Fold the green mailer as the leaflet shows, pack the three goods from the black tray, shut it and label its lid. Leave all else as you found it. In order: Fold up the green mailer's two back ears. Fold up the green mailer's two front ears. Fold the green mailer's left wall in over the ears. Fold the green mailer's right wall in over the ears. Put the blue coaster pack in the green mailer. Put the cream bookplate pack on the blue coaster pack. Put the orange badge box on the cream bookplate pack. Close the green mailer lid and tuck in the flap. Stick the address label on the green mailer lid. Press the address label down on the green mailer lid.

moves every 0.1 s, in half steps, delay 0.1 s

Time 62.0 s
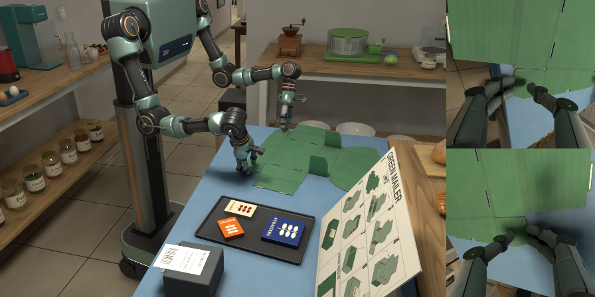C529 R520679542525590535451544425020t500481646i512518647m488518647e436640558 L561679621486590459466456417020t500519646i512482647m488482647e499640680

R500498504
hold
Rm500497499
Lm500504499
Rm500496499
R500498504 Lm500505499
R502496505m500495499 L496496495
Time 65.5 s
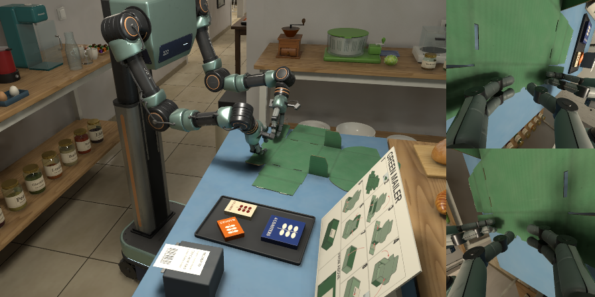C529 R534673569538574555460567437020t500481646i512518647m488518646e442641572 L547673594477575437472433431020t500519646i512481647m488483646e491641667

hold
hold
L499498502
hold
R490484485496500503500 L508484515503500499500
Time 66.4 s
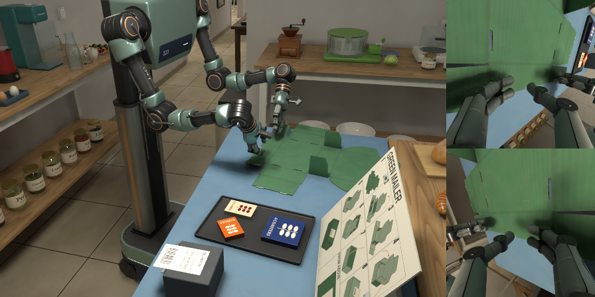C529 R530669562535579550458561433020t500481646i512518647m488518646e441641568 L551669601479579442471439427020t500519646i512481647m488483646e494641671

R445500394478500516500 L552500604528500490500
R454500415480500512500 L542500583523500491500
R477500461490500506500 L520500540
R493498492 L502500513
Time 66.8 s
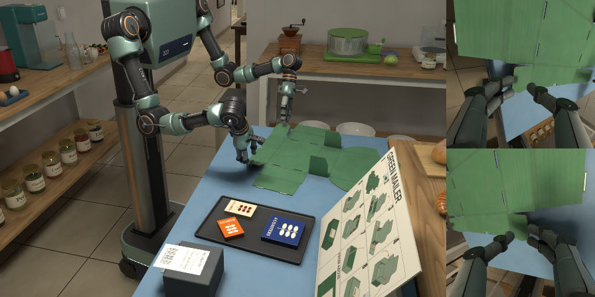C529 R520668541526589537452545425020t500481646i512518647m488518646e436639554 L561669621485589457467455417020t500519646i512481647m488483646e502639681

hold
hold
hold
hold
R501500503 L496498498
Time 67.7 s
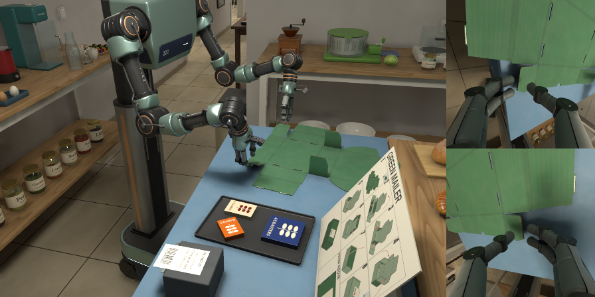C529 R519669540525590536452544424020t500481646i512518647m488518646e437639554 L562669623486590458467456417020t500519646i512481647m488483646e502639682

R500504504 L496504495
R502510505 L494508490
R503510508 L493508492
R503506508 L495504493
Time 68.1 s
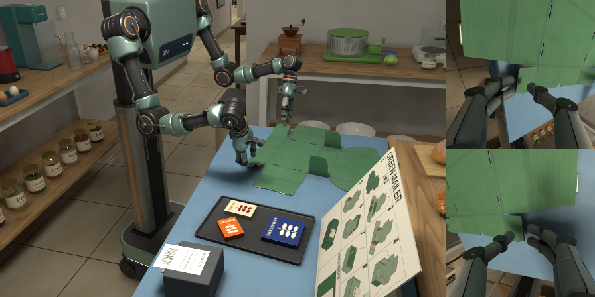C529 R520670540525590536452544424020t500481646i512518647m488518646e437639555 L561670621486590458467456417020t500519646i512481647m488483646e501639681

R505504516 L491504486
R509502523 L488502480
R510490523 L486490479
R509476523 L486476479
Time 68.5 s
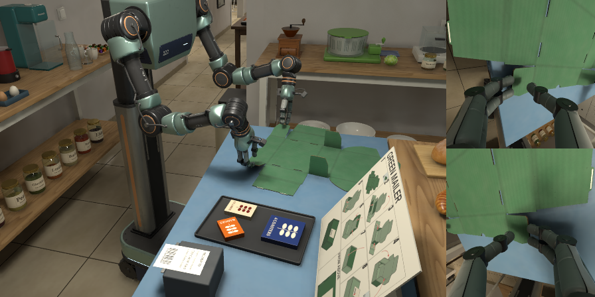C529 R521671543525590536451544424021t500481646i512518647m488520647e438639558 L560671618486590459467456416021t500519646i512481647m488480647e500640678

R511468526504500497500 L484468474496500503500
R512470529507500495500m500493499 L484468474492500503500m500507499
R509480523m500491499 L488480480492500503500m500509499
R504494513505500498500m500490499 Lm500510499
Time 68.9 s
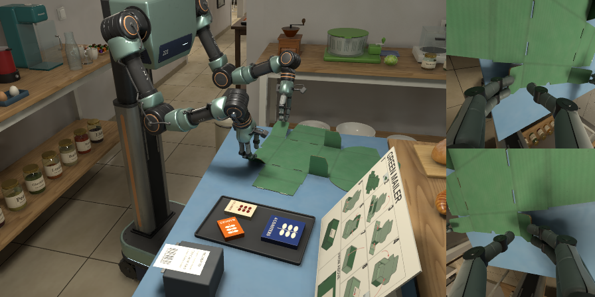C529 R523665547527589537452546425023t500481646i512518647m488523647e441639560 L558665614485589457467454418023t500519646i512481647m488477647e500639674

Rm500492499 Lm500508499
Rm500495500 Lm500506500
hold
Lm500500502
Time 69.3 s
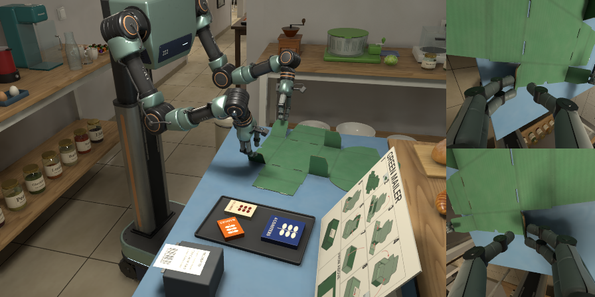C529 R524664548527588538453547425017t500481646i512518647m488513645e442639560 L557664614485589456467454418017t500519646i512481647m488487645e500639674

Rm500503502 L497504496m500497502
Rm500505503 Lm500495503
Rm500506503 Lm500493503
R508498515504500497500m500507503 L492496485495498502500m500491504
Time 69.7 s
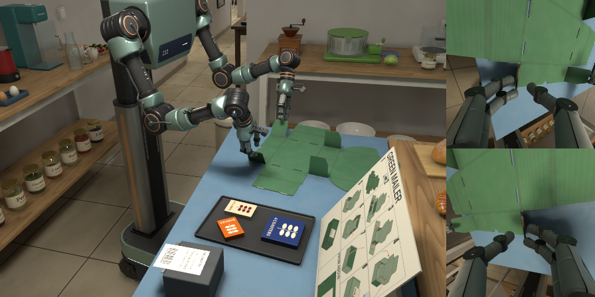C529 R524664548527588539453547425017t500481646i512518647m488512645e442639560 L557664614485588456467453418016t500519646i512481647m488489644e500639674

R516488531507500495500m500508503 L483488468491498504500m500490504
R523490546511500492500m500509504 L476490456488500505500m500490504
R526500550511500492500m500509504 L473500452488500505500m500490504
R524514549511502492500m500511504 L475516453487500504500m500488504
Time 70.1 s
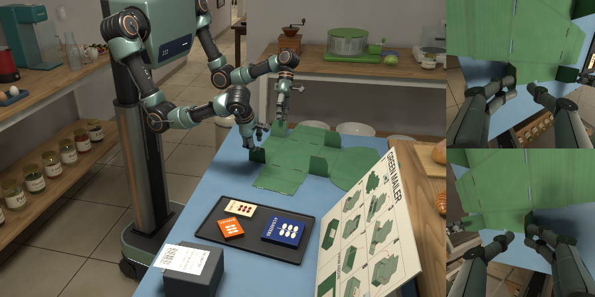C529 R527661555530585543455552428017t500481646i512518647m488512645e443639563 L554661607482585451468448421017t500519646i512481647m488487645e499639671

R522528543511502492500m500513505 L477530458487500504500m500487504
R518532539514500491500m500509502 L480536465487500504500m500483505
R515528535514500491500m500504501 L481530467486500506500m500488503
R513528532512500490500m500501500 L482526470487500504500m500494501
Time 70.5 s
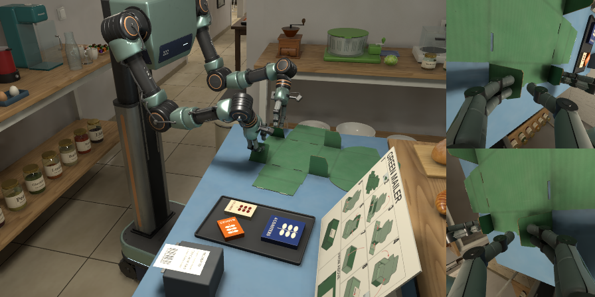C529 R532667563534579550457561433023t500481646i512518647m488524649e443640569 L550667598479580443470440426023t500519646i512481647m488476649e494640667

R510528528511500492500m500498499 L482530475487500504500m500498500
R509530523507500495500m500496498 L486532479m500501500
R507530517m500495498 L490530484m500504499
R503520511m500496498 L496520491m500505499
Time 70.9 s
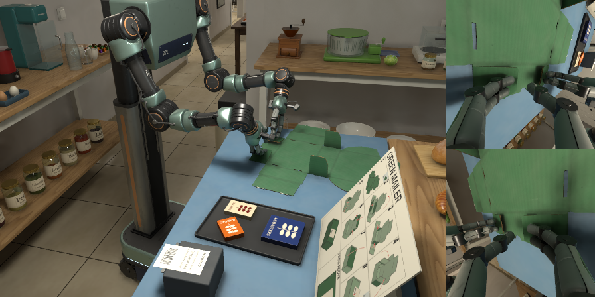C529 R534673569537574555460567437022t500481646i512518647m488522648e442641572 L547673593477575438472434431024t500519646i512481647m488474649e491641667

Rm500497499 L496508498m500505499
Rm500498499 Lm500502499
Rm500498500
Lm500501500
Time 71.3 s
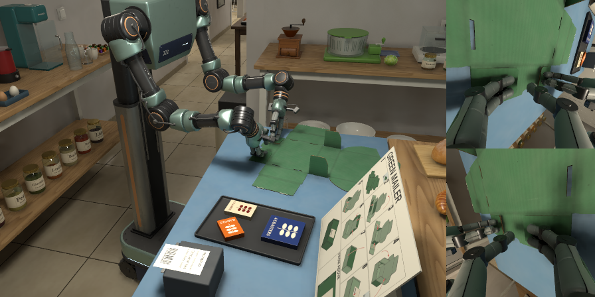C529 R535675570537574555460567437020t500481646i512518647m488518646e442641573 L546675592477575438472434431020t500519646i512481647m488481647e490641666

hold
hold
Rm500501500
Lm500500499
hold
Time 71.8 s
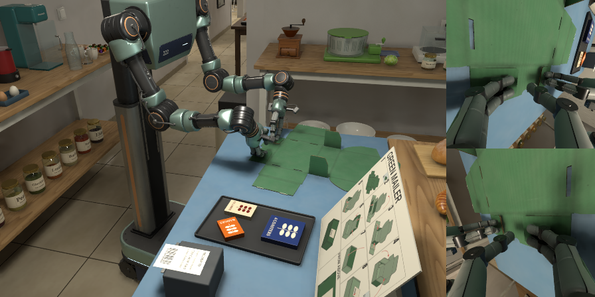C529 R535675570537574555460567437019t500481646i512518647m488517646e442641573 L546675592477575438472434431020t500519646i512481647m488482647e490641666

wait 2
Lm500500501
hold
R498496499 L499496502
R493478492497500501500m500501501 L501478507
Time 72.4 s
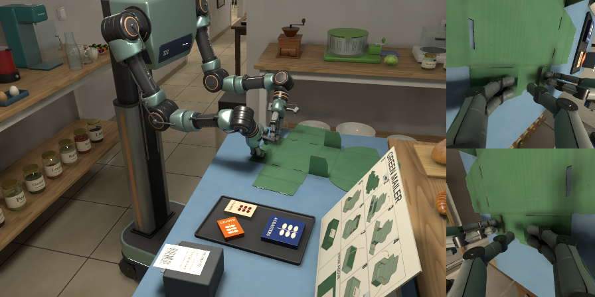C529 R535675570537574555460567437020t500481646i512518647m488518646e442641573 L546675592477575438472434431020t500519646i512482647m488482646e490641666

R488460480495500502500 L505460516504498497500m500499500
R481454467491500504500 L513454532509498496500
R476460456488500510500 L520458544514500494500
R472474449485500510500 L525474551517500493500
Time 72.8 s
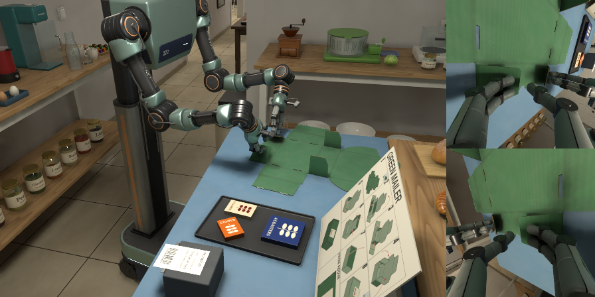C529 R532669566536577552459564435020t500481646i512518647m488518647e442641570 L548669596479577440472436428020t500519646i512482647m488482647e491641667

R480488447486500509500 L526490550516500495500
R522492446 L515500532513502496500
R564494447 L503504515512504495500
R580506451509500496500 L498508504511506492500
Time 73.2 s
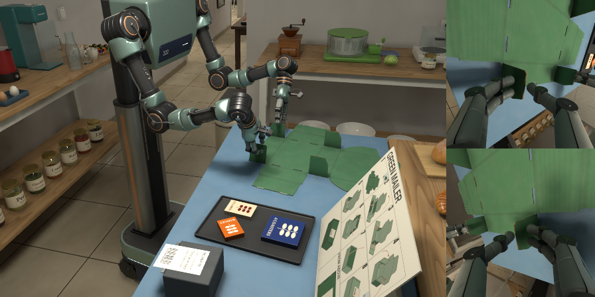C529 R531665554532583546455555430020t500481646i512518647m488519647e444638563 L553666605482584449469446422020t500519646i512482647m488482647e495640670

R576520467516502490500 L497508501511506492500
R566524512517504489500 L496508500510506494500
R563518560514504491500 L495506502510504494500
R561514591510504494500 L495508504510506494500
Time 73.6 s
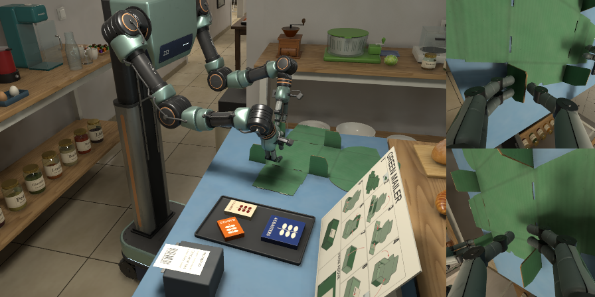C529 R547669548535577553457564436020t500481646i512518647m488519647e456630555 L553668605484588456463454419020t500519646i512482647m488482647e494640667

R559510594507502495500 L495508504508506493500
R559510594505502494500 L497508501508506493500
R553510584505502494500 L497508501510504494500
R530506554
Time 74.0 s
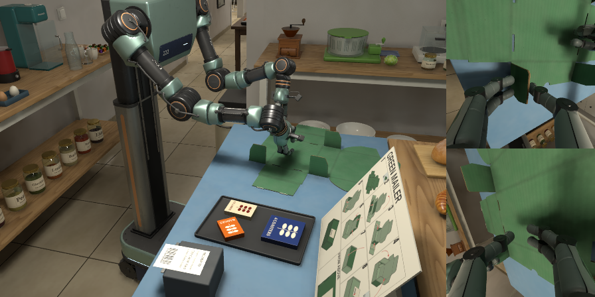C529 R560671567539572557459569440020t500481646i512518647m488519647e464627565 L552670606487592463458461418020t500519646i512482647m488482647e492640663

R509498521
hold
hold
hold
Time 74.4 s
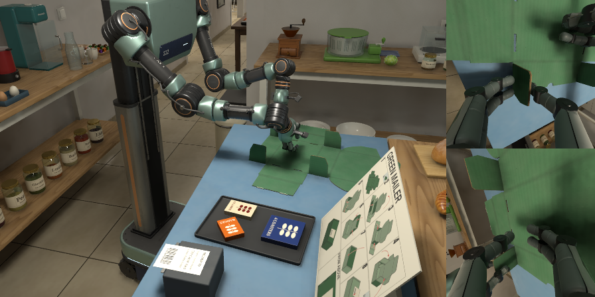C529 R564672574540571558460571442020t500481646i512518647m488519647e466626569 L552671606488593466457464417020t500519646i512482647m488482647e491639662

hold
hold
R498498499
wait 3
R497514501 L498498499t500498499i500501499m500501499
R497528501 L498498499501500498500t500494498i500504499m500504499
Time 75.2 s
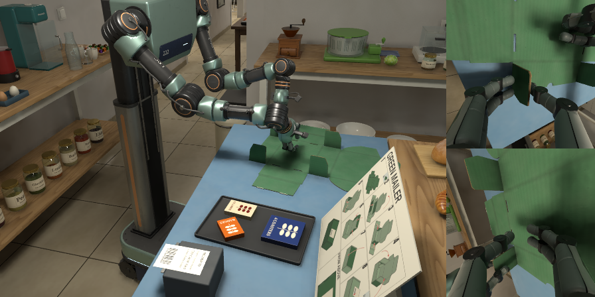C529 R564672574540571558460571442020t500481646i512518647m488519647e466626569 L552671606488593465457464417020t500519646i512482647m488482647e491639662

R496532498 Lt500494500i500505500m500505500
R496526498
R497526501 Lt500497501i500504501m500504501
R496532503m500503500 Lt500495500i500505500m500505500
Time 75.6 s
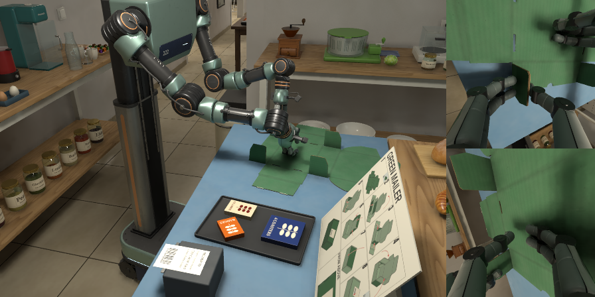C529 R564677574541571558460571442017t500481646i512515646m488515646e467625568 L552671606489593466456464417011t500514645i512486647m488486646e491639661

R498532504i500506501m500506501 Lt500495500i500505500m500505500
Ri500509502m500509502 Lt500495500i500506500m500506500
Ri500512504m500513504 L511498497t500499500i500503500m500503500
Ri500515504m500515504 L517492493t500495497i500504498m500504498
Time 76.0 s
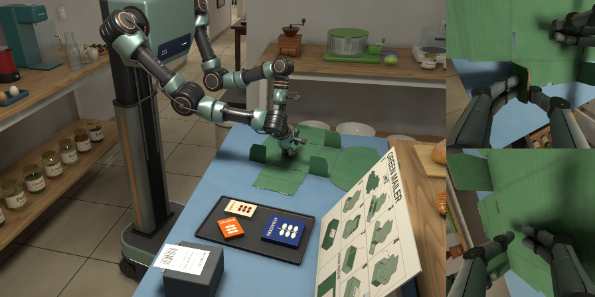C529 R564678573541572557460570441011t500481646i512509644m488509643e467624567 L551671606489593466456465417003t500510646i512490647m488490647e491639661

Ri500516505m500517505 L524490488t500489494i500507496m500507496
Ri500517505m500518505 L528490485t500485492i500510495m500509495
Ri500518505m500519505 L533490484m500509496
Ri500519504m500520505 L535490480t500487494
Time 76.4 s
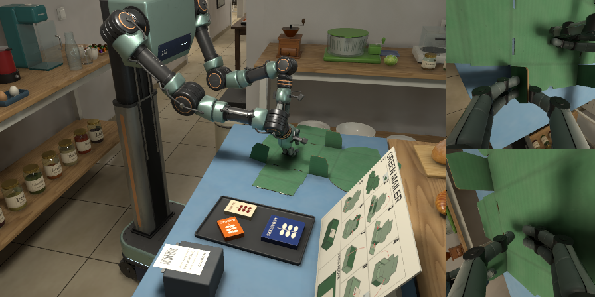C529 R565678573541572556460570441013t500481646i512511645m488511645e468624567 L555669605488593466457465417000t500508645i512491646m488491646e495637660

Ri500519504m500520504 L536496478i500510496m500509497
Ri500519503m500520504 L539502477
Ri500519503m500520503 L542510477
Rm500520503 L542516477
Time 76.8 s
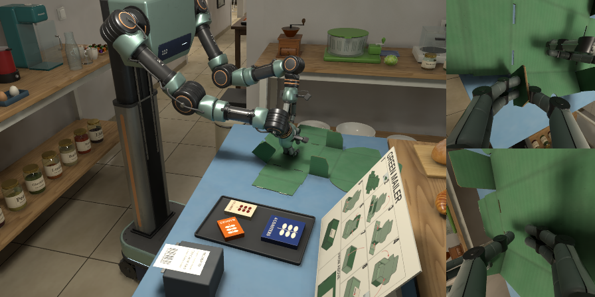C529 R565677574541572556460570440017t500481646i512515646m488514646e468623567 L561668602488593466456465417000t500508645i512492646m488492645e502634658

Ri500518503m500520503 L536524478
Rm500520503 L533528481
Ri500518503m500520503 L526530484
Rm500521503 L518530487
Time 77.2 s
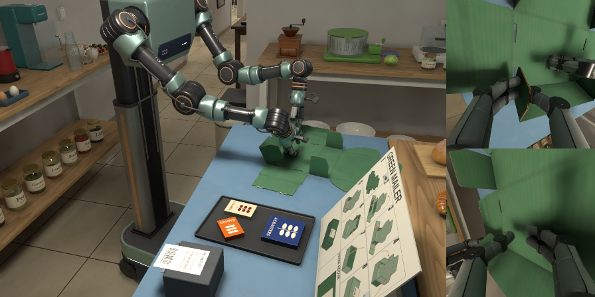C529 R566677574541572556461570440018t500481646i512517647m488516647e468623567 L569670598488593466456465417000t500508645i512492646m488492645e508629656

Ri500518502 L512526490t500486493m500506499
Rm500521503 L506520492t500489495i500506497m500505499
Ri500518502m500521503 Lt500496499i500502499m500502500
Rm500522503 Lt500501500i500499500m500499500
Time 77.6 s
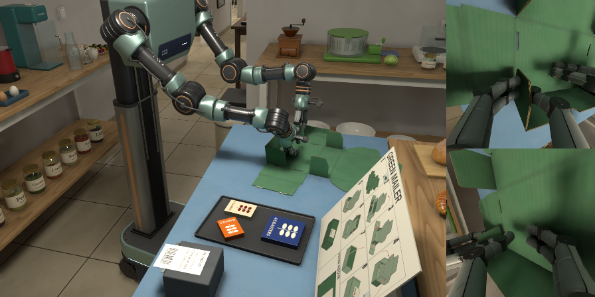C529 R566677574541572556460570440018t500481646i512517647m488516647e468624567 L572674597488593466456465417000t500509645i512492646m488492645e510628655

Lt500502500i500498500m500498500
Ri500519503 Lt500503499i500496500m500496500
Lt500504499i500495500m500496500
Lt500510499i500490500m500489501
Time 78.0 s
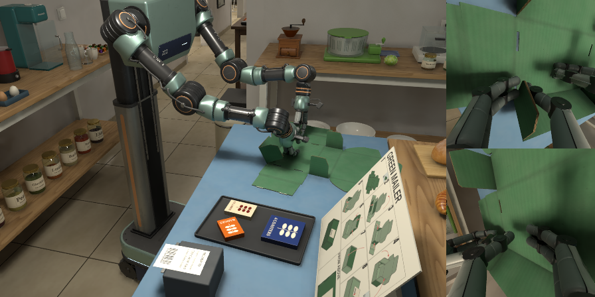C529 R566677574541572556460570441019t500481646i512517647m488517647e468624567 L572675596489593466456464417003t500511646i512491646m488490645e510628655

Lt500509500m500492501
Rm500522502 Li500493501m500493502
Lm500497501
L506500497499500497500i500499500
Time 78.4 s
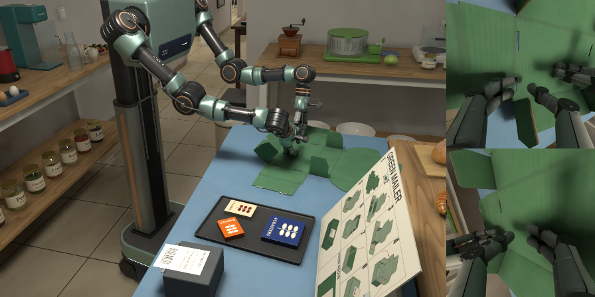C529 R566677574541572556460570441019t500481646i512518647m488517647e468624567 L571675596489593466456464417021t500520645i512482646m488482646e510628655

L534492482497498480500t500496499i500503499m500502499
Rm500523503 L566484465496498464500t500501500i500501500m500499500
L582480455495496454500t500497499i500503499m500503499
L579482458495496454500t500501501i500499501m500500501
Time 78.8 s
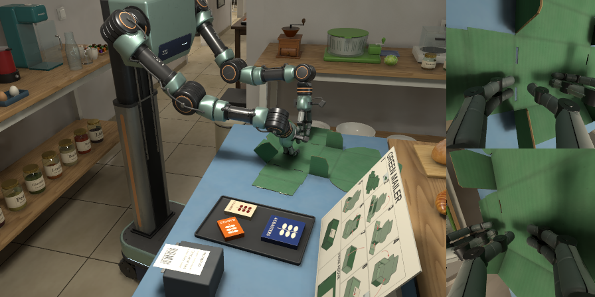C529 R566677574541572556460570441019t500481646i512518647m488517647e468624567 L578673593501593464453469418020t500519645i512482646m488481646e510627654

L552488471496498469500
hold
Li500499500
hold
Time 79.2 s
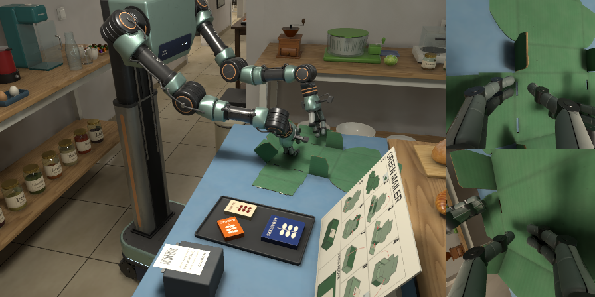C529 R566677574541571556460570441019t500481646i512518647m488517647e468624567 L590670587521590462448477418022t500520646i512481647m488481647e510625651

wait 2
L504502497
L504504497
Ri500517503 L505504498
hold
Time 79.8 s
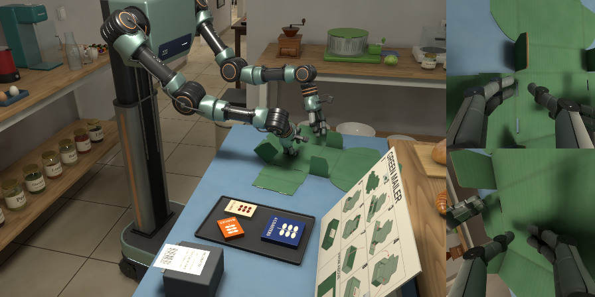C529 R566677574541571556460570441020t500481646i512518647m488517647e468624567 L590671587522590462448477418022t500520646i512481647m488481647e510625651

hold
hold
L533502479497502489500t500499500i500501500m500501500
Ri500517502 L565502462490504481500t500495500i500504500m500505500
